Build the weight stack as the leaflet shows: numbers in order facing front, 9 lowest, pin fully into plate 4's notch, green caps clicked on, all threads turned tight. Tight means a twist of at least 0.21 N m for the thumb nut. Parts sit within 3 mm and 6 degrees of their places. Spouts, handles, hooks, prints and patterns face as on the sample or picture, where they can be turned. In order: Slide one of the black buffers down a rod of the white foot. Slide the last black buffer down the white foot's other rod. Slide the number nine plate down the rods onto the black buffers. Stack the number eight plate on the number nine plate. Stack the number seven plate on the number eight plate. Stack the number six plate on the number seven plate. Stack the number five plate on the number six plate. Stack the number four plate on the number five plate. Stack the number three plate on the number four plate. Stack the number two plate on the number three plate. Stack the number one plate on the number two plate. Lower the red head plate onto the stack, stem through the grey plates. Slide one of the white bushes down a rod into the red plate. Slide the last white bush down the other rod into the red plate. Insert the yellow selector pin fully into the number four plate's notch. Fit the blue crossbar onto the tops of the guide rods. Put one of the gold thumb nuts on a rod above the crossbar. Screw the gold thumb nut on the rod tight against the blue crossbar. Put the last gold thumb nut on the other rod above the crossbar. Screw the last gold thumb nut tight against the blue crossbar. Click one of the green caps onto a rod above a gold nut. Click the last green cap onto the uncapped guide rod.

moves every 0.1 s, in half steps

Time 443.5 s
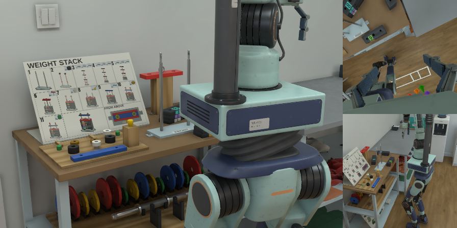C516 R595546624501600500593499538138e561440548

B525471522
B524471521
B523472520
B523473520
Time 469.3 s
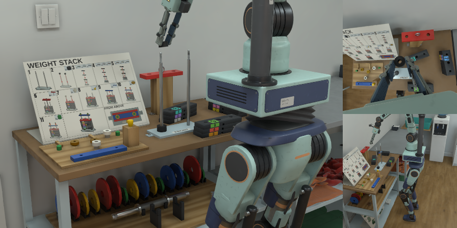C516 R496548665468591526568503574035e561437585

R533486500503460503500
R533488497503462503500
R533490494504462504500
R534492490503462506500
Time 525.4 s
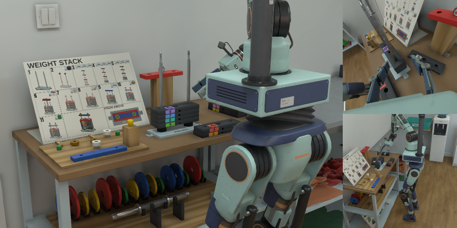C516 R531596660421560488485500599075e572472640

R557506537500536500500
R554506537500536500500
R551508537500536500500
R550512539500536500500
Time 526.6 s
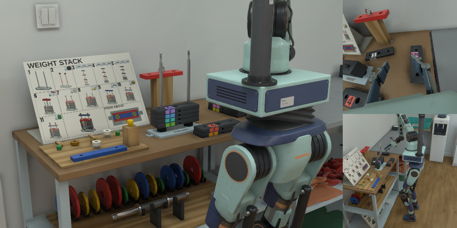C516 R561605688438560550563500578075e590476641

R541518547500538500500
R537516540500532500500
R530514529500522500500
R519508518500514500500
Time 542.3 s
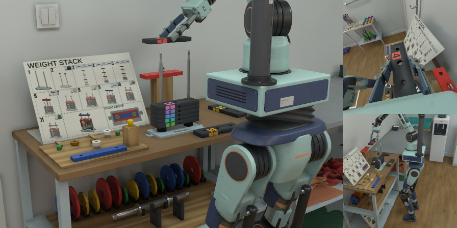C516 R500545662434561456445501583054e558453621

R497498506
hold
hold
hold
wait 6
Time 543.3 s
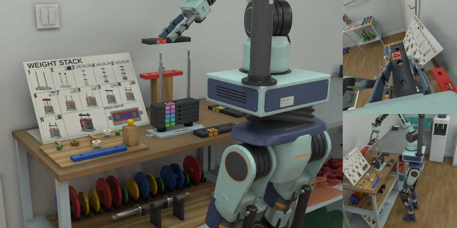C516 R500545663434561456445500584054e558453621

R512498478
R523500454
R532502432
R534508430
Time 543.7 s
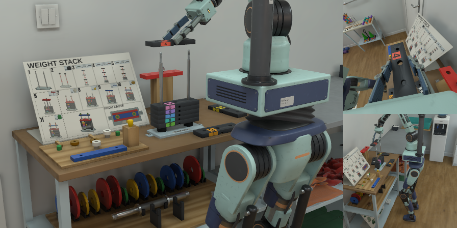C516 R505547652433561457446500584054e560449616

R526526449
R515542472499498499500
R506550489
R502546496
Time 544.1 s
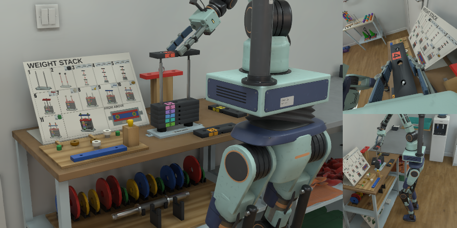C516 R507557646434561456445501584054e560449616

R501536499
R503522500
R503508500
hold
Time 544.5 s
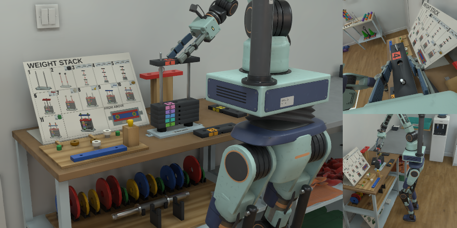C516 R507562646434561456445501584054e560452620

hold
hold
R503514500e507510513
R503538500e505522528
R503562500e500534544
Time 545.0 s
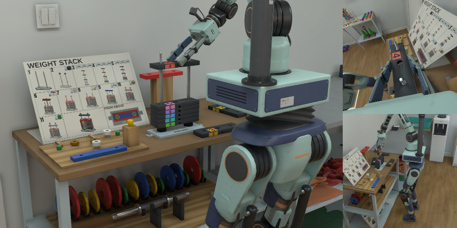C516 R507566646434561456445501583054e560454623

R500576500e497544552
R500582500
R503586500
R503580500
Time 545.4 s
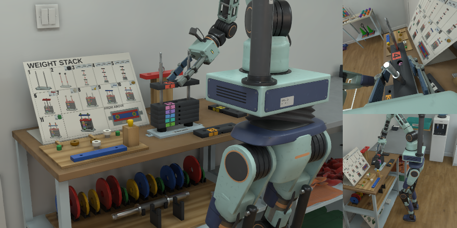C516 R507585646434561456445501583054e559465635

R503568500
R504548499
R503528500
R501508499
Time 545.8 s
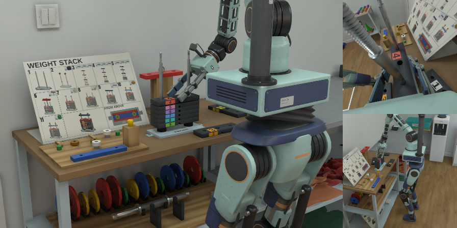C516 R508598646434561456445501584054e558474642

hold
hold
R501500499500500500520
hold
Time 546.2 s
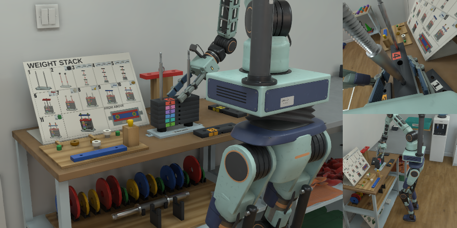C516 R507598646434561456445501583059e558474642

hold
hold
hold
hold
R503496503
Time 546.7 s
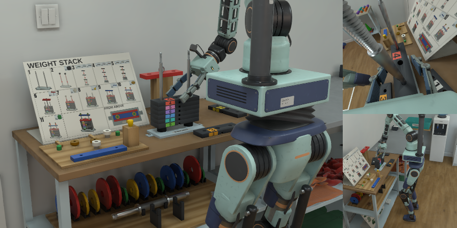C516 R508598646434561456445501583075e558474642

R508486506
R511480509
R511480506
R507486504
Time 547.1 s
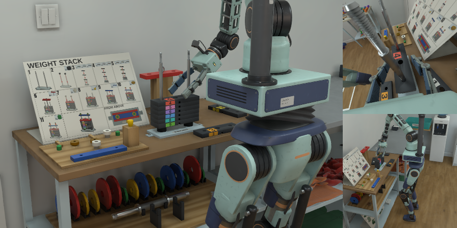C516 R510594647434561456445501584075e559472640

hold
R501498501
hold
R500500500
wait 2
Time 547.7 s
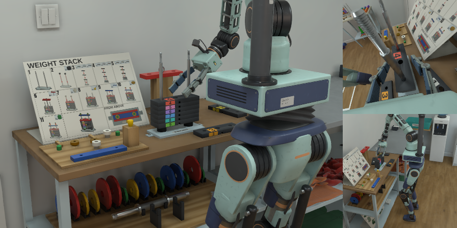C516 R510593648434561456445501584075e559471640

R497500500
hold
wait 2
R499500499 B500499500
R496500498 B500497500
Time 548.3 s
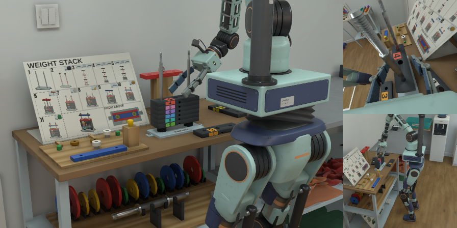C516 R510594648434561456445501584075e559472640

R489500497 B499495500
R485500495 B498493500
R480500494 B497490500
R478500494 B496488500
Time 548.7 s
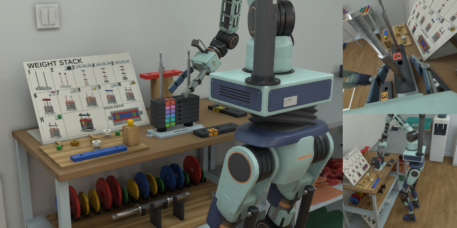C516 R509594648434561456445501583075e561471641

R475500493 B496487500
R473500492 B496486500
R472500490 B496486500
R475500491 B496486500
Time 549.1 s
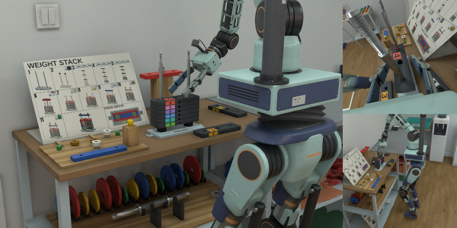C516 R510594648434561456445501583075e564471642

R476500492 B496487500
R478500494 B497489500
R482500495e500500500 B497491500
R485500495 B498493500
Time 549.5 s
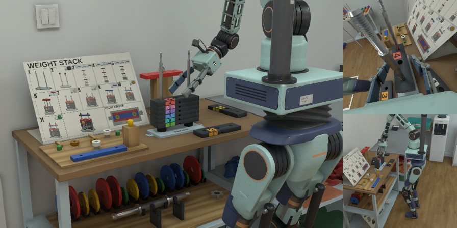C516 R510594648434561456445501583075e567471643

R492500497 B499495500
R496500498
hold
hold
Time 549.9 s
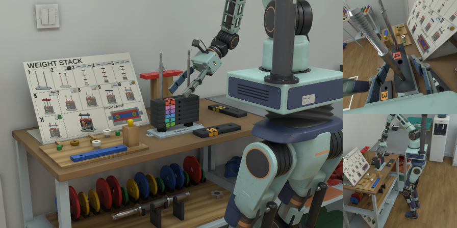C516 R510594648434561456445501584075e569471643

hold
hold
R519488512
R543474523500500503500
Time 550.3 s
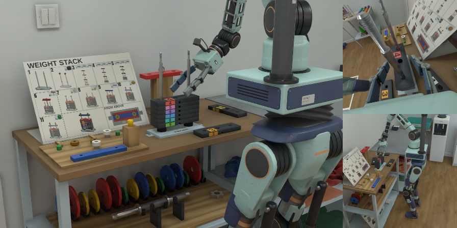C516 R513592650434561456445500584075e569470643

R571472529501500504500
R587482529
R596502518501502501500
R596526503
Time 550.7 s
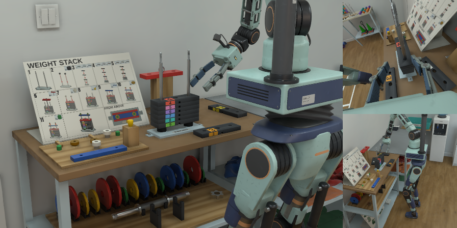C516 R532590654432560458446498584075e578469643

R587548488
R580564477
R568574470500498497500
R558576468499498496500e534552531
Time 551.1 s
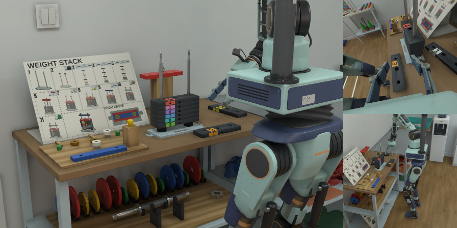C516 R549604649433560457445499584075e586478650

R539562475
R526542481499502499500
R515524489
R506512495
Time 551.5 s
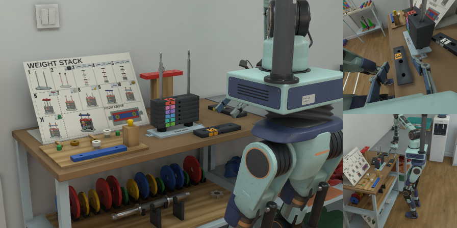C516 R554613645433560457446500584075e591486654

hold
R500500500
hold
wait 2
R488518492
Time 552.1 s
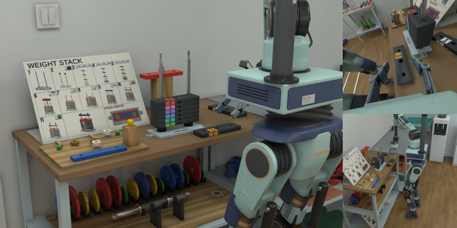C516 R554613645433561457446500584075e591486654

R477536484
R472546482
R474544483
R479536487
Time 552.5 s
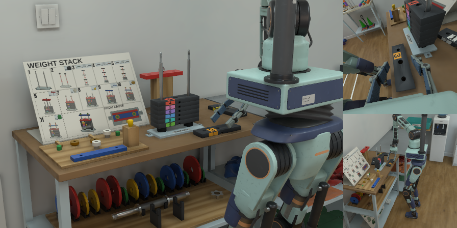C516 R548622642433560457446501584075e590493657

R486526491
R493514496501502499500
hold
hold
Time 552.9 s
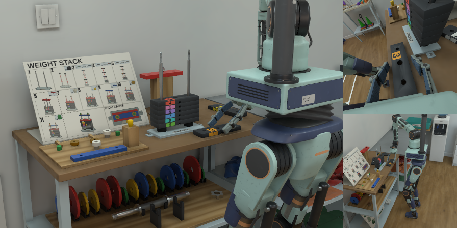C516 R546626640433561457447500585075e589496658

hold
hold
R500500500500500500460
R500500500500500500460
R500500500500500500460
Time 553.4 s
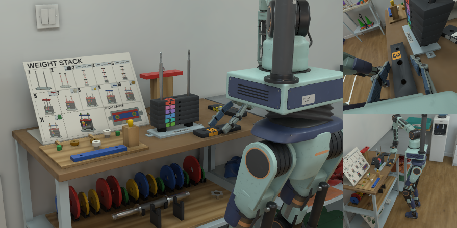C516 R546625640433561458447500585064e589496658

R500500500500500500460
R500500500500500500490
R500500500500500500490
R500496500500500500490
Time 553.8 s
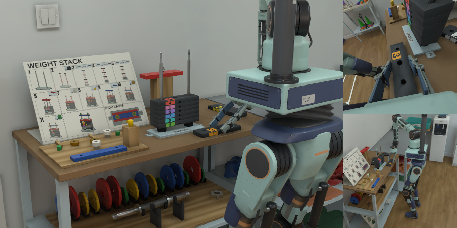C516 R546625640433561458447500585054e589496658

R497474497
R493446496
R486416491500498500500
R482396489e488412454
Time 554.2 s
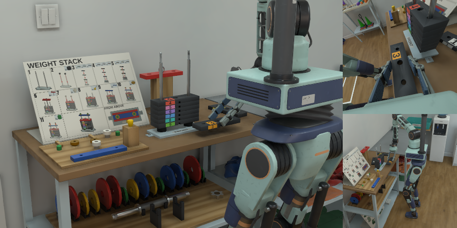C516 R545616639434562458447500585054e587485654

R479390489
R482394492
R480394494498498504500
R480394496
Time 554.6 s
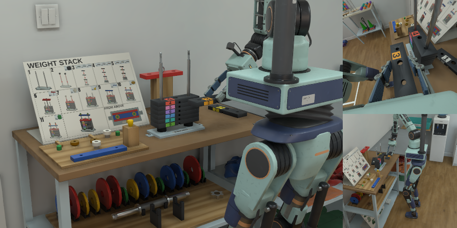C516 R540593638434562458446500584054e583465640

R480394499499496501500
R479394501
R477396505498498504500
R476396509498498504500
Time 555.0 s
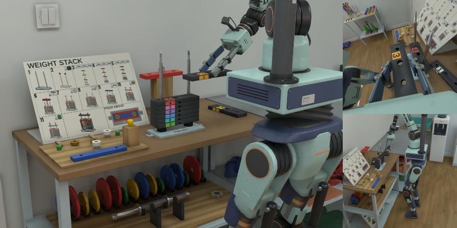C516 R536570638435562457445500583054e580451623

R470400514498498504500
R461402520498498504500
R451414529
R439428540
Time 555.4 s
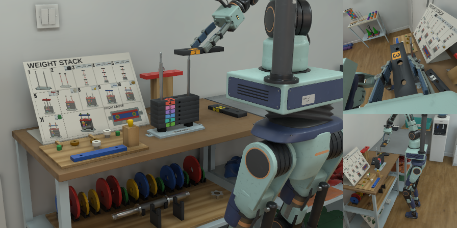C516 R527550642435562455443500582054e578444612

R429452550
R422472557
R419490562499504501500
R423500561
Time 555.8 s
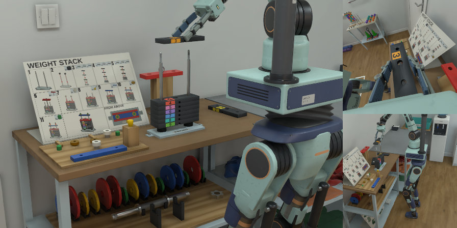C516 R510544654435562455443501583054e573447617

R442504549
R462504535e492520529
R481500518
R494498508
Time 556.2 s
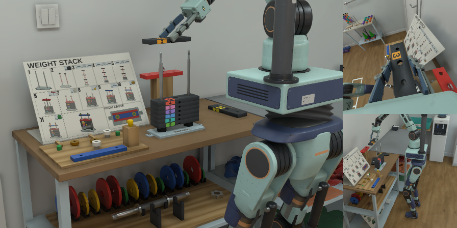C516 R500545662435562456444501583054e569452624

R500496503500502503500
hold
hold
hold
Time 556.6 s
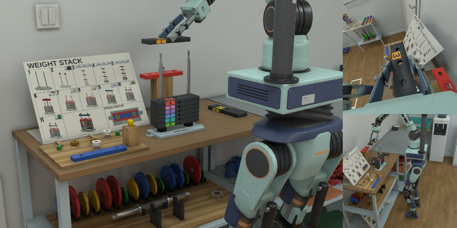C516 R500545662434561456445500583054e569452624

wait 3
R503494500
hold
R504494499
hold
R501494499
R503494497
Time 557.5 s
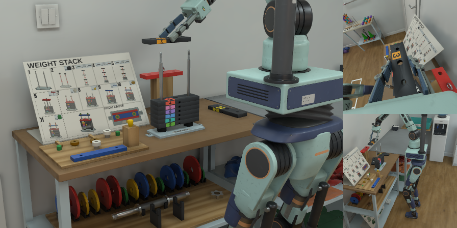C516 R500545662434561456445500583054e569452624

R512498478
R521502455
R529502437
R535508432500500500500
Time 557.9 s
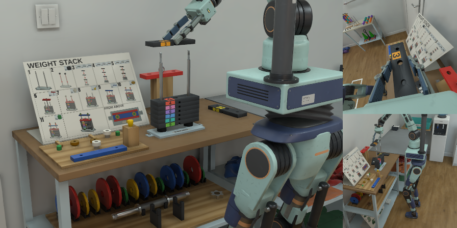C516 R505547652434561457445500584054e571448619

R527526450
R517544471
R506550492
R503546497
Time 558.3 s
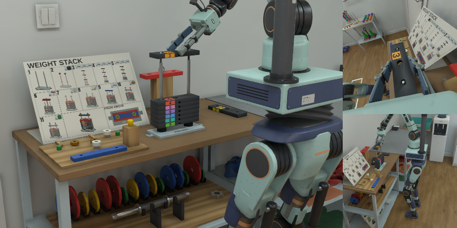C516 R507557647434561457445500584054e572448619

R503534497
R501522499
R501508501
hold
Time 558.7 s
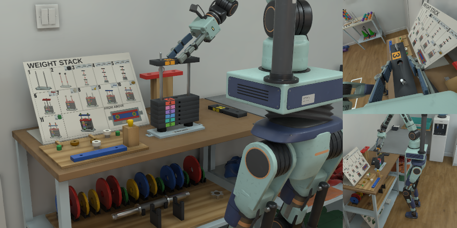C516 R507562646434561457445500584054e571451623

hold
hold
R503520500
R501548499
R500576500
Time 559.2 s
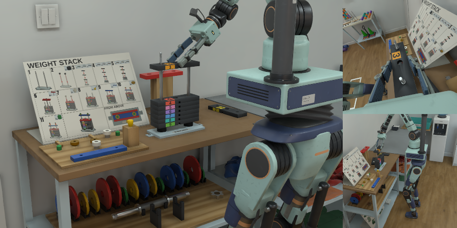C516 R507567646434561457445500584054e570454626

R501590501
R503596500
R503586500e498558554
R503564500e501546540
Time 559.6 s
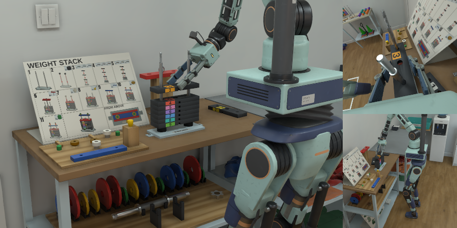C516 R507588646434561456445500584054e568467640

R503536500e501528524
R501512499
hold
R503496500
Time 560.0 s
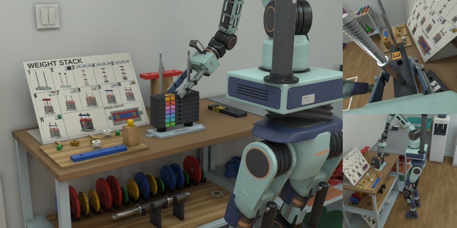C516 R507594646434561457445500584054e567471643

hold
R501500499501500501520
hold
R501500499500500500500
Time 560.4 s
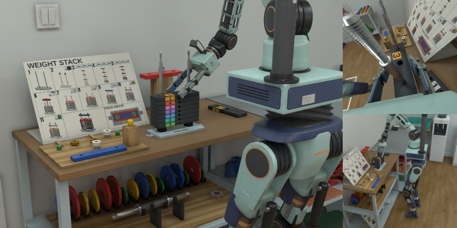C516 R507594646434561457445499584067e568471643

hold
hold
hold
R501498501
R512480510500504500500
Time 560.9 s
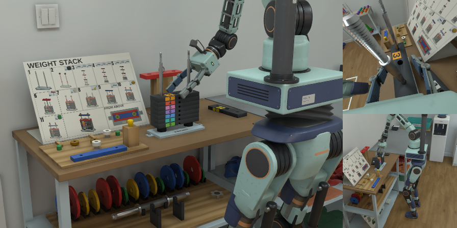C516 R508593646434561457445500584075e568471643

R528460521500510500500
R547454530500520500500
R561462536500530500500
R568478538500536500500
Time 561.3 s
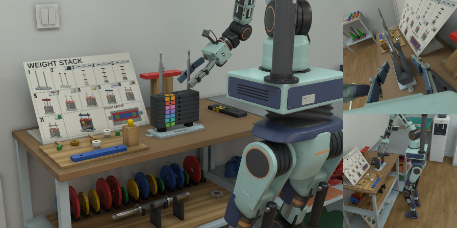C516 R519584654427562470461499592075e575463638

R568496535500536500500
R565510535499536501500
R564516536500536500500
R562520538500536500500
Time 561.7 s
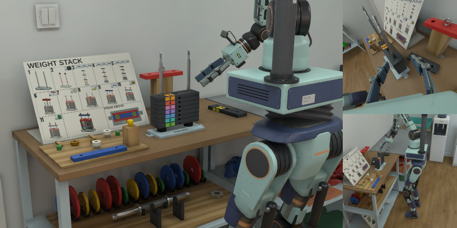C516 R533587661421561491488499599075e584461637

R559524540499536499500
R559526543499538499500
R555526542500536500500
R554528543500536500500
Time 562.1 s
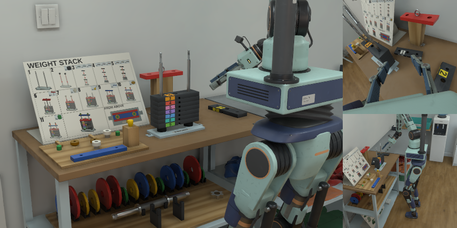C516 R546592670422561513516500599075e592464639

R551530546500538500500
R548530546500538500500
R544530544500536500500
R542532545500536500500
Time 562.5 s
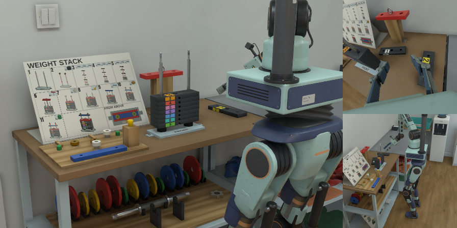C516 R556599680428561534543501590075e599469642

R539534545500538500500
R535534544501538499500
R534534542501538499500
R531536542500538500500
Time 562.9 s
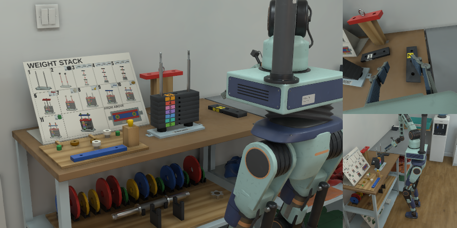C516 R564607690440560553566500575075e602476646

R528536539500536500500
R521528532501528499500
R512518522501520499500
R508510512500512500500
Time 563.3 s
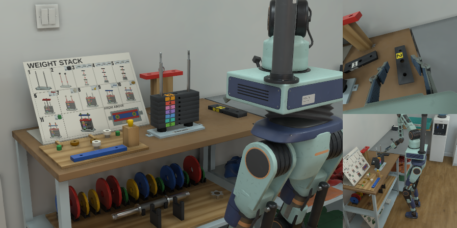C516 R568612696451560563579500561075e601482650

R504504504
hold
hold
R500500500
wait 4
R499502501
hold
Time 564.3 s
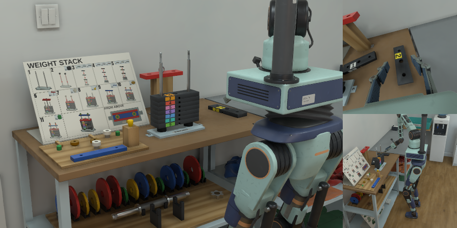C516 R568613697452560564580500560075e601483651

hold
hold
R491518511
R484536521499500499500
R481546526
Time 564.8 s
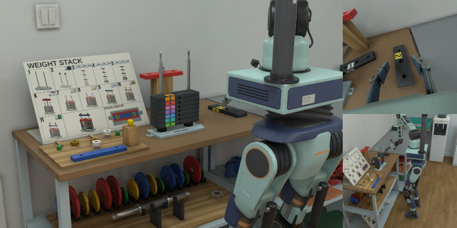C516 R567617699452560564580500560075e600486653

R481544523
R485536519
R490526512
R494514505
